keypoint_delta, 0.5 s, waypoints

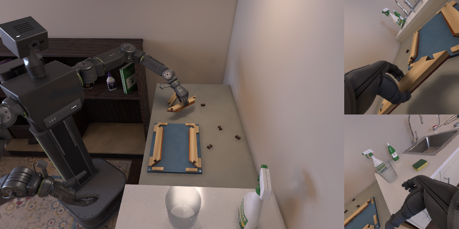R -290 647 365, 63 44 64, 60 25 -76, 81, tips 13 -10 103, 18 89 104, 3 90 105, -11 90 102, -24 88 86. L 64 802 1007, 26 96 -6, -56 20 81, 32, tips 12 -18 104, 20 -62 105, 6 -62 105, -9 -35 47, -18 -35 43. Base. Camera 881, -1 66 75, 100 1 0

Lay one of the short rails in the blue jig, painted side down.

R500500500500500500500500500 L470516406510497468462503479t502483495i499510498m500509497r500500500l500500500 B500500500
